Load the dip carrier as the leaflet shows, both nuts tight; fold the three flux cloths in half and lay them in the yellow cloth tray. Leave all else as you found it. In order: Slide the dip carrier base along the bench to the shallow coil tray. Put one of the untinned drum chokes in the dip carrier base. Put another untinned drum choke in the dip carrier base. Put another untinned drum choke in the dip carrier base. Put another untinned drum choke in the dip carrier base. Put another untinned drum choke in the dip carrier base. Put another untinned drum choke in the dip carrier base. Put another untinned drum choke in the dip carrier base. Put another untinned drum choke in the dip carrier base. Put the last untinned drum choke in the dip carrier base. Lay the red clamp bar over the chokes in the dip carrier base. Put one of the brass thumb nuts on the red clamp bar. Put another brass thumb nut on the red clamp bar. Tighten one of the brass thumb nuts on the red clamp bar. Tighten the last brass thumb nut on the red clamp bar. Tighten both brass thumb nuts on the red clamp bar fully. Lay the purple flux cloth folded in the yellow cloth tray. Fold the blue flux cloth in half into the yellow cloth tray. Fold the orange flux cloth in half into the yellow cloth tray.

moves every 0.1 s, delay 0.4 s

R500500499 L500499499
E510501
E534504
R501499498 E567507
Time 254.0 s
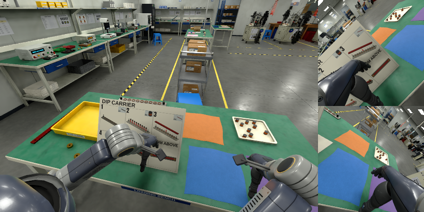C535 R577616312500600500541500591096t515488623i521606624m504606625r487607622l472604602e519615260 L489619335500600500459500409096t515512623i521394624m504394625r487393622l472396602e414611299 E524535

E599510
E620513
E626513
R500500499 E615512
E588509
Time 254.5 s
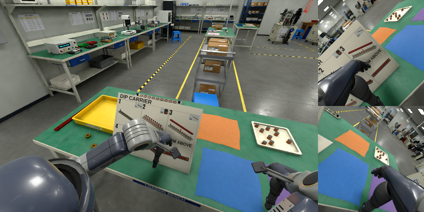C536 R591616298500600500556500583096t515488623i521606624m504606625r487607622l472604602e524614256 L507618335500600500444500417096t515512623i521394624m504394625r487393622l472396602e428610313 E534536

E552506
hold
hold
hold
hold
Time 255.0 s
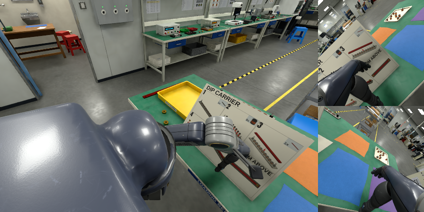C540 R613615234500600500593500536096t515488623i521606624m504606625r487607622l472604602e535613237 L566617312500600500407500463096t515512623i521394624m504394625r487393622l472396602e488609339 E569540

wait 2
R497498494 L496498500
R494496488 L493496501
R491494481 L489493502
R489493475 L486491504
R487492469 L482489507
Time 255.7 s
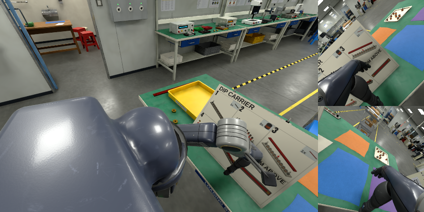C540 R614615228500600500595500531096t515488623i521606624m504606625r487607622l472604602e535613235 L570617309500600500405500468096t515512623i521394624m504394625r487393622l472396602e493609339 E572540

R485490464e517494501 L479488508
R484489463e521485509 L479487508
R484489463e525477514 L479486508e480489506
R484489462e531471513 L478487508e474482509
R484489463500500500500e535459516 L479487508501500500500e472481507
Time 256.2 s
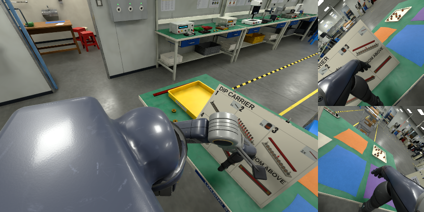C540 R609611217500600500595500531096t515488623i521606624m504606625r487607622l472604602e539613235 L564613311500600500405500468096t515512623i521394624m504394625r487393622l472396602e488609339 E572540

R486491467e534452516 L481489507e474483505
R488492473e530453510 L484491505e480488501
R491494479e524463504 L488493503e488495499
R494496485e516475501 L492495502
R496498492e508488500 L496497501
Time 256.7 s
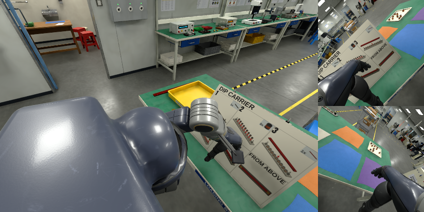C540 R600605197500600501595500531096t515488623i521606624m504606625r487607622l472604602e554599241 L552606317500600500405500468096t515512623i521394624m504394625r487393622l472396602e475603342 E572540

Re501497501
hold
R500500499
hold
hold
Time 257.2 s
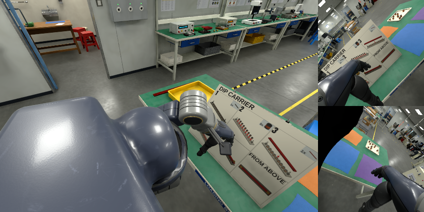C540 R596603188500600500595500532096t515488623i521606624m504606625r487607622l472604602e565581244 L547603319500600501405500468096t515512623i521394624m504394625r487393622l472396602e468599342 E572540

L499499498
R499500498
L499499498
hold
R500499498
hold
B499503502
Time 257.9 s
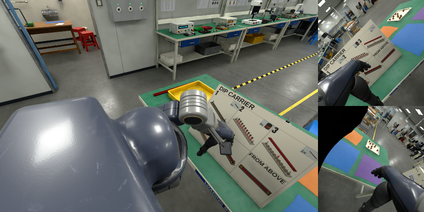C540 R596603188500600500595500532096t515488623i521606624m504606625r487607622l472604602e565581244 L547603319500600500405500468096t515512623i521394624m504394625r487393622l472396602e469599342 E572540

R499500499 B497512507
B493525515
B490538522
B487548527
B485554531
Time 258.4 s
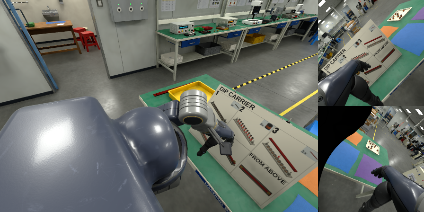C540 R596603188500600500595500532096t515488623i521606624m504606625r487607622l472604602e566581243 L547603319500600501405500468096t515512623i521394624m504394625r487393622l472396602e469599342 E572540

B484556532
B485554532
L500498497500500500500 B486550530
B488543526
B491533519
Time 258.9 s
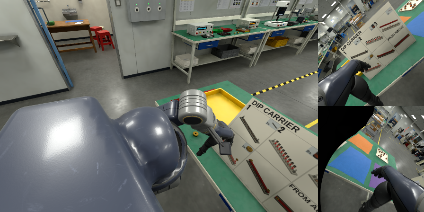C540 R596602188500600500595500532096t515488623i521606624m504606625r487607622l472604602e568581239 L547603319500600500405500468096t515512623i521394624m504394625r487393622l472396602e471599339 E572540

B495521512
L501499496 B498508505
hold
hold
hold
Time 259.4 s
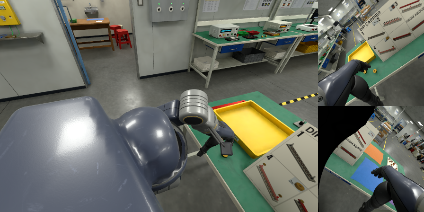C541 R596602187500600500595500532096t515488623i521606624m504606625r487607622l472604602e568581240 L547603318500600500405500468096t515512623i521394624m504394625r487393622l472396602e471599340 E572540

hold
hold
hold
hold
hold
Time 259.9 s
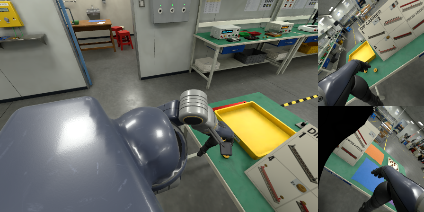C540 R596603188500600500595500532096t515488623i521606624m504606625r487607622l472604602e566581244 L547602319500600500405500468096t515512623i521394624m504394625r487393622l472396602e469599343 E572540

E493500
E473500
E443500
E410500
E382500
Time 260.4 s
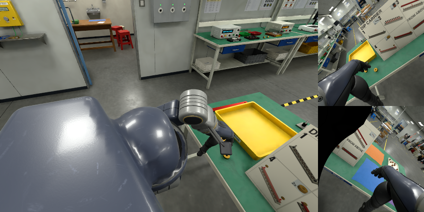C540 R596603188500600500595500532096t515488623i521606624m504606625r487607622l472604602e566581244 L547603319500600500405500468096t515512623i521394624m504394625r487393622l472396602e469599342 E571540

E362500
E352500
E354500
E366500
E389500
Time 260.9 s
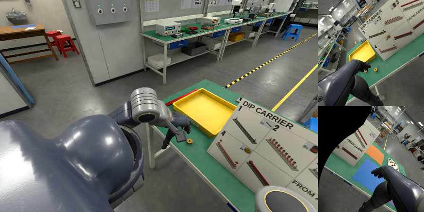C540 R604603230500600500574500567096t515488623i521606624m504606625r487607622l472604602e555581269 L507603331500600500426500433096t515512623i521394624m504394625r487393622l472396602e426599320 E548540

E421500
hold
hold
hold
hold
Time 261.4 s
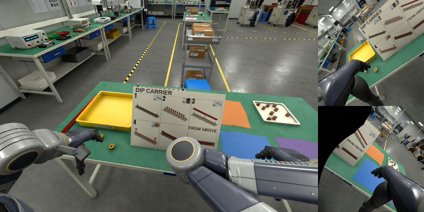C540 R577603301500600500511500599096t515488623i521606624m504606625r487607622l472604602e514581297 L437603310500600500489500401096t515512623i521394624m504394625r487393622l472396602e384599249 E506540

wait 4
R501499499
R502498501501502500500
R503496502502503500500e502503500
R504494503503504501500e504506502
R506492505504506501500e505506501
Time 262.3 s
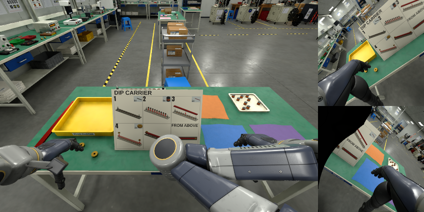C540 R569603309500600500500500600096t515488623i521606624m504606625r487607622l472604602e507581298 L429603304500600500500500400096t515512623i521394624m504394625r487393622l472396602e382599237 E500540

R506491507505507501500e505507500
R506489507505508502500e506509501
R507487508506509502500e508509502
R507485510508510503500e508510502
R506483511509510503500e509512501
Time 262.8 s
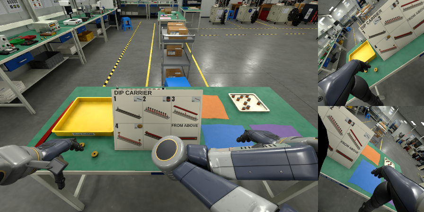C540 R571600311499600505508495600096t515488623i521606624m504606625r487607622l472604602e508583298 L429603304500600500500500400096t515512623i521394624m504394625r487393622l472396602e382599237 E500540

R505481511509510504500e511513501
R504480512510510505500e512514500
R502479512511510506500e512515500
R500478513511510507500e513515499
R497478513511509508500e514516499
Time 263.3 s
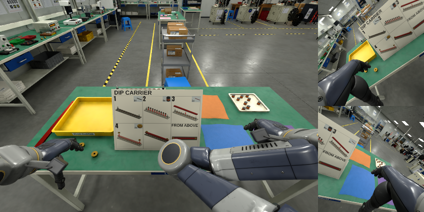C540 R574591318497598519527482595096t515488623i521606624m504606625r487607622l472604602e513588299 L429602304500600500500500400096t515512623i521394624m504394625r487393622l472396602e382599237 E500540

R494477513512507508500e515516498
R492477513512506509500e517517497
R489478512512505510500e520518496
R485479512512502510500e524520496
R482479511511499508500e530521495
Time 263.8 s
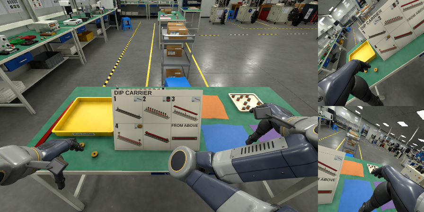C540 R573579326490591539546469583096t515488623i521606624m504606625r487607622l472604602e520596299 L429603304500600500500500400096t515512623i521394624m504394625r487393622l472396602e382599237 E500540

R482482508509496502500e536520495
R487487503506493493500e541517495
R495490499504491484500e545512496
R503491497504491479500e546507496
R507491496504492477500e545504495
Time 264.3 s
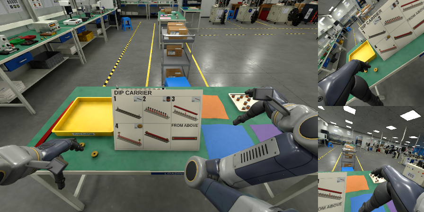C540 R564567334480579558554460574096t515488623i521606624m504606625r487607622l472604602e533606298 L429603304500600500500500400096t515512623i521394624m504394625r487393622l472396602e382599237 E500540

R507490495503493479500e545500495
R505492495502494483500e545498492
R503495495501495487500e544498489
R501499495500495490500e543497486
R500503495498495491500e542496482
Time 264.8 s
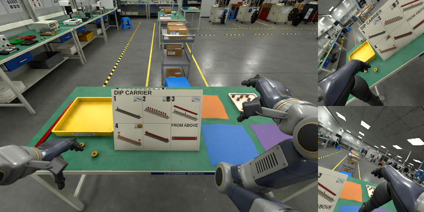C540 R564561334498579562525441577096t515488623i521606624m504606625r487607622l472604602e557611296 L429602304500600500500500400096t515512623i521394624m504394625r487393622l472396602e382599237 E500540

R500509494496495492500e540496479
R500514493494496494500e537496476
R501518492492496495500e534496473
R502521491491497496500e532495471
R503525489489497498500e529495470
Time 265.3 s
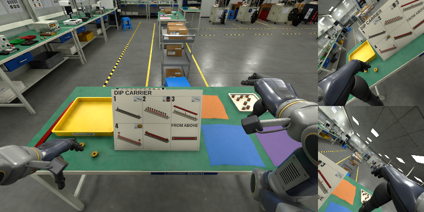C540 R565561332511579561503438579096t515488623i521606624m504606625r487607622l472604602e581609289 L429603304500600500500500400096t515512623i521394624m504394625r487393622l472396602e382599237 E500540

R504526487488498499500e525495470
R504527486488499500500e522495469
R503527485488499501500e519495469
R504526484488500502500e516495470
R504525483488500503500e512495471
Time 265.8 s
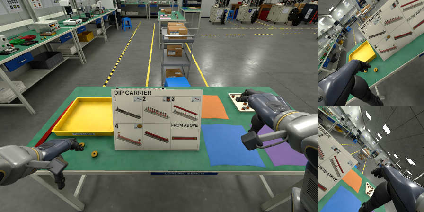C540 R566573327514587547494454588096t515488623i521606624m504606625r487607622l472604602e600607274 L429602304500600500500500400096t515512623i521394624m504394625r487393622l472396602e382599237 E500540

R503524482488500503500e511495472
R502522482488501504500e509495474
R502520483489502504500e507495476
R501518484491502504500e505496479
R500515485492501504500e504497481
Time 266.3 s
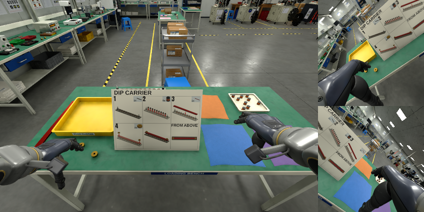C540 R568589317510596526494475597096t515488623i521606624m504606625r487607622l472604602e609604257 L429602304500600500500500400096t515512623i521394624m504394625r487393622l472396602e382599237 E500540

R500512486493501503500e503497484
R500510488494501503500e502497487
R500508490495501503500e501498489
R501505493496501502500e501498492
R500503495e501498496
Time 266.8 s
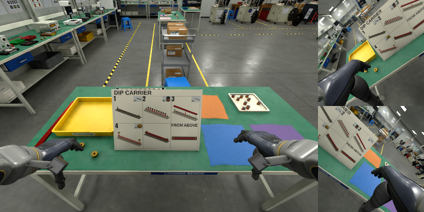C540 R568599308504600507498493600096t515488623i521606624m504606625r487607622l472604602e613602244 L429602304500600500500500400096t515512623i521394624m504394625r487393622l472396602e382599237 E500540

Re500500498
R500500499500500500500
R500500499
hold
hold
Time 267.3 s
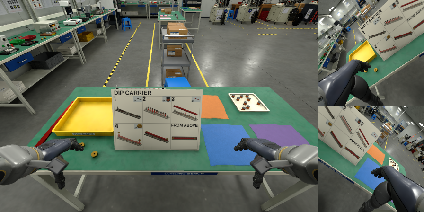C540 R568603304500600500500500600096t515488623i521606624m504606625r487607622l472604602e613601239 L429602304500600500500500400096t515512623i521394624m504394625r487393622l472396602e382599237 E500540

hold
hold
R499499499
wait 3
B500501500
B500506500
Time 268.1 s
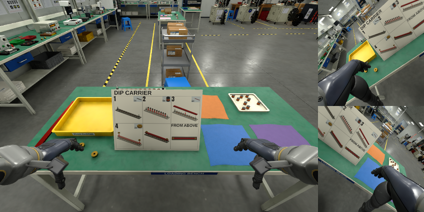C540 R568603304500600500500500600096t515488623i521606624m504606625r487607622l472604602e613601239 L429603304500600500500500400096t515512623i521394624m504394625r487393622l472396602e382599237 E500540

B500513500
B499520500
B499526500
B499532501
B499538501
B499543500
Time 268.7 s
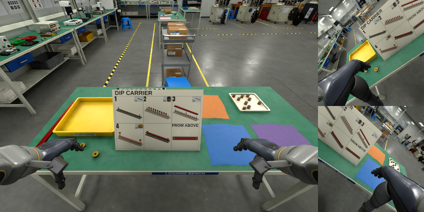C540 R567603304500600500500500600096t515488623i521606624m504606625r487607622l472604602e612601239 L429602304499600500500500400096t515512623i521394624m504394625r487393622l472396602e381599237 E500540

B499548500
B498553500
B498558500
B498561501
B498564501
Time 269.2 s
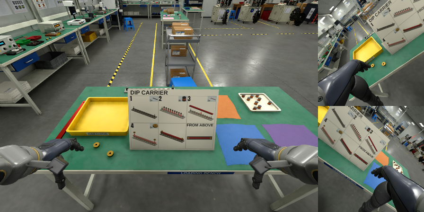C540 R567603304500600500500500600096t515488623i521606624m504606625r487607622l472604602e613601239 L429602304500600500500500400096t515512623i521394624m504394625r487393622l472396602e382599237 E500540

B498567500
B498569500
B498570501
B498571501
B498572500
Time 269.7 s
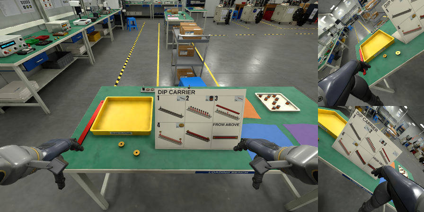C540 R567603304500600500500500600096t515488623i521606624m504606625r487607622l472604602e613601239 L429603304500600500500500400096t515512623i521394624m504394625r487393622l472396602e382599237 E500540

B498571500
B498570501
B498568501
B498566500
B498563500
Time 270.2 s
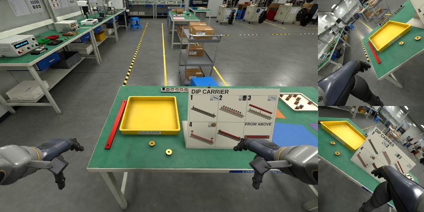C540 R568603304500600500500500600096t515488623i521606624m504606625r487607622l472604602e613601239 L429603304500600500500500400096t515512623i521394624m504394625r487393622l472396602e382599237 E500540

B498560501
B498556501
B498551500
B499546500
B499541500
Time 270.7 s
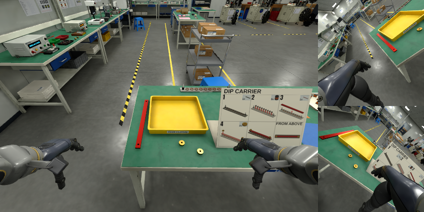C540 R568603304500600500500500600096t515488623i521606624m504606625r487607622l472604602e614601239 L429603304500600500500500400096t515512623i521394624m504394625r487393622l472396602e382599237 E500540

R502500499 B499536500
B499530500
B499524500
B499517500
B500510500
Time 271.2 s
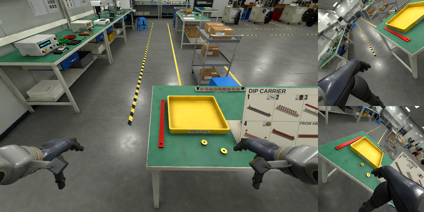C540 R568603304500600500500500600096t515488623i521606624m504606625r487607622l472604602e614601239 L429603304500600500500500400096t515512623i521394624m504394625r487393622l472396602e383599237 E500540

B500504500
B500503497
B500507491
B500512484
B500517477
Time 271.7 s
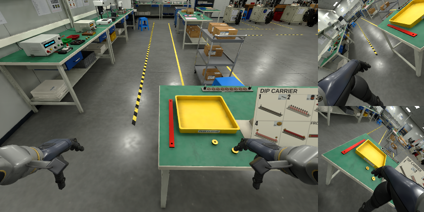C540 R568602304501600500500500600096t515488623i521606624m504606625r487607622l472604602e614601239 L430603304500600500500500400096t515512623i521394624m504394625r487393622l472396602e383599238 E500540

B501522470
B501527464
B501531458
B502535453
B502539448
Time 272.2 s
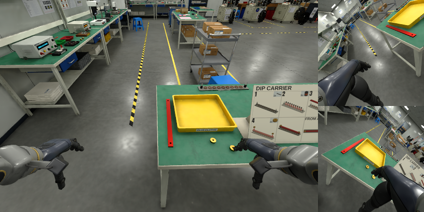C540 R567603304500600500500500600096t515488623i521606624m504606625r487607622l472604602e613601239 L429602304500600500500500400096t515512623i521394624m504394625r487393622l472396602e382599237 E500540

B502543442
B503546437
B503549433
B503552430
B504555426
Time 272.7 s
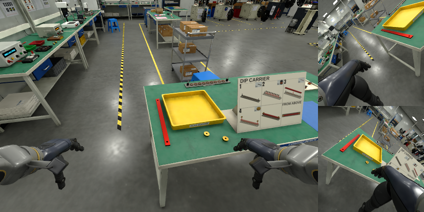C540 R567603304500600500500500600096t515488623i521606624m504606625r487607622l472604602e613601239 L429602304500600500500500400096t515512623i521394624m504394625r487393622l472396602e382599238 E500540

B504557423
B504558421
B504559420
B505560418
B505561417
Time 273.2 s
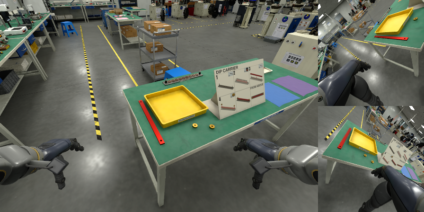C540 R567603304500600500500500600096t515488623i521606624m504606625r487607622l472604602e613601239 L429602304500600500500500400096t515512623i521394624m504394625r487393622l472396602e382599238 E500540

B505561417
B505561418
B504560418
B504559420
B504558422
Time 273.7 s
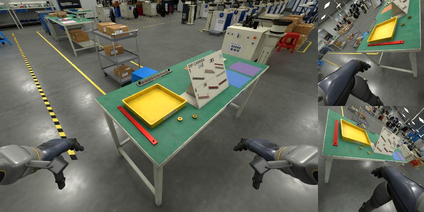C540 R567603304500600500500500600096t515488623i521606624m504606625r487607622l472604602e613601239 L429602304500600500500500400096t515512623i521394624m504394625r487393622l472396602e382599238 E500540

B504556425
B504553427
B504550431
B503548435
B502545440
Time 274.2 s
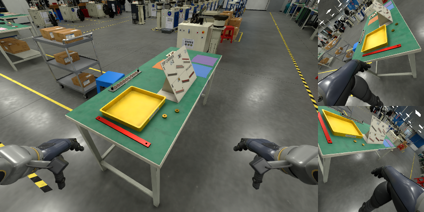C540 R568603304500600500500500600096t515488623i521606624m504606625r487607622l472604602e613601239 L429603304500600500500500400096t515512623i521394624m504394625r487393622l472396602e382599238 E500540

B502541444
B502537450
B501533455
B501528461
B501524467
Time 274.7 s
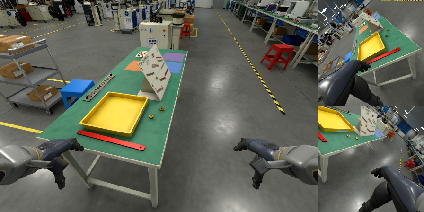C540 R568603304500600500500500600096t515488623i521606624m504606625r487607622l472604602e614601239 L429603304500600500500500400096t515512623i521394624m504394625r487393622l472396602e382599237 E500540

B501520474
B500515480
B500510487
B500505493
B500503498
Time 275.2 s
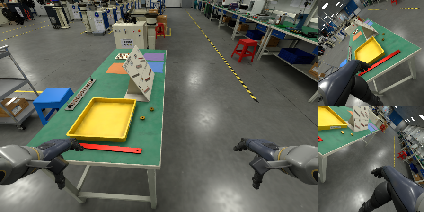C540 R568603304500600500500500600096t515488623i521606624m504606625r487607622l472604602e614601239 L429603304500600500500500400096t515512623i521394624m504394625r487393622l472396602e383599238 E500540

B500506500
B500514500
B500522500
B500529500
B500535500
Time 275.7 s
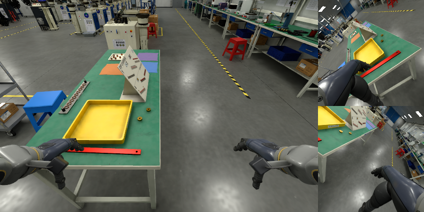C540 R568603304500600500500500600096t515488623i521606624m504606625r487607622l472604602e614601239 L429603304500600500500500400096t515512623i521394624m504394625r487393622l472396602e382599237 E500540

B500541500
B500547500
B500552500
B500556500
B500560500
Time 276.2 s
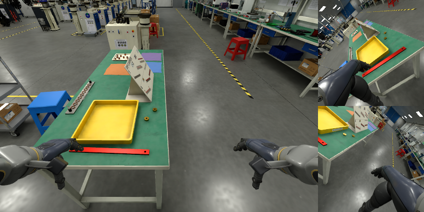C540 R567603304500600500500500600096t515488623i521606624m504606625r487607622l472604602e613601239 L429603304500600500500500400096t515512623i521394624m504394625r487393622l472396602e382599237 E500540

B500564500
B500567500
B500568499
B500570499
B500571500
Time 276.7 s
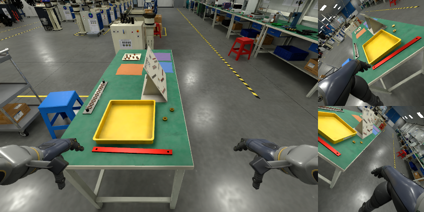C540 R567603304500600500500500600096t515488623i521606624m504606625r487607622l472604602e613601239 L429603304500600500500500400096t515512623i521394624m504394625r487393622l472396602e382599237 E500540

B500571500
B500570500
B500568500
B500566500
B500563500
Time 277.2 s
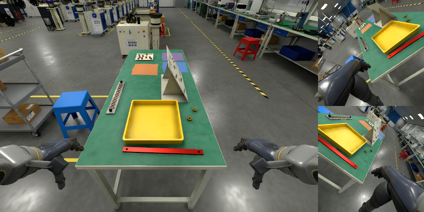C540 R567603304500600500500500600096t515488623i521606624m504606625r487607622l472604602e613601239 L429603304500600500500500400096t515512623i521394624m504394625r487393622l472396602e382599237 E500540

B500560500
B500555500
B500551499
B500546499
B500540500
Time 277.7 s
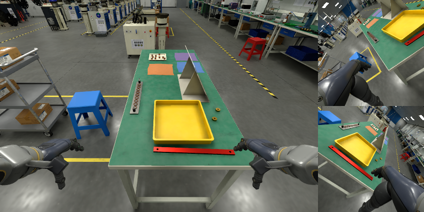C540 R568603304500600500500500600096t515488623i521606624m504606625r487607622l472604602e614601239 L429603304500600500500500400096t515512623i521394624m504394625r487393622l472396602e382599237 E500540

B500533500
B500527500
B500520500
B500513500
B500506500
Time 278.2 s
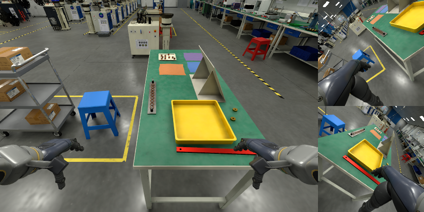C540 R568603304500600500500500600096t515488623i521606624m504606625r487607622l472604602e614601239 L429603304500600500500500400096t515512623i521394624m504394625r487393622l472396602e383599237 E500540

hold
hold
B500502500
B500513500
B500527500
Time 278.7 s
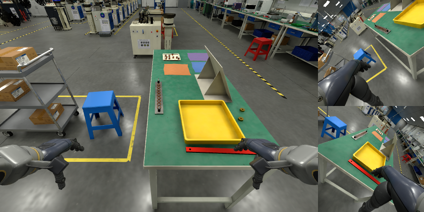C540 R568603304500600500500500600096t515488623i521606624m504606625r487607622l472604602e614601239 L430603304500600500500500400096t515512623i521394624m504394625r487393622l472396602e383599237 E500540

B500535500
B500533500
B500521500
B500508498
B500503494
